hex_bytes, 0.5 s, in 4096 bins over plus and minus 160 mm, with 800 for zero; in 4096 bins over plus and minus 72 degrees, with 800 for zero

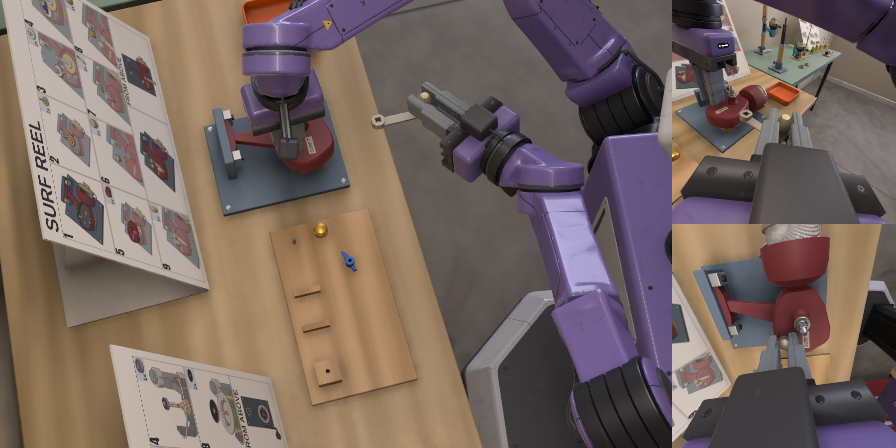R -95 1232 695, 0 100 0, 95 0 30, 14. L 84 1175 717, -69 17 70, 71 0 70, 16. Base. Camera 1321, -2 91 42, 100 3 0

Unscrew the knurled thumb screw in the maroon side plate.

8017FA7FF7FE7FC3F5FFC800800800800800800FFF800800800
